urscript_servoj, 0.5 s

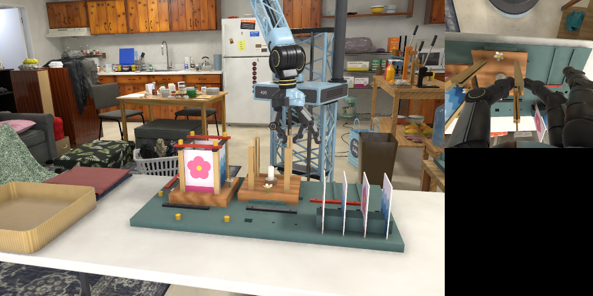R joints 1 37 41 119 -35 36 -56, 533 312 209, -2 6 -100, -46 88 6, 11, tips 0 -18 175, 30 95 176, 0 16 177, -30 95 176. Torso joints 607. Base. Camera 1642 988 542, -71 -64 -27, -66 75 -3
servoj([0.0200, 0.6450, 0.7087, 2.0723, -0.6039, 0.6237, -0.9688])
rq_move(237)
set_thumb([0.000, -0.018, 0.175])
set_index([0.030, 0.095, 0.176])
set_middle([0.000, 0.016, 0.177])
set_ring([-0.030, 0.095, 0.176])
set_torso([0.607])
set_base([0.000, 0.000, 0.0000])

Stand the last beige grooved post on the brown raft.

servoj([0.0037, 0.6614, 0.6885, 2.0745, -0.6214, 0.6044, -0.9550])
rq_move(238)
set_thumb([0.000, -0.019, 0.175])
set_middle([0.000, 0.017, 0.178])
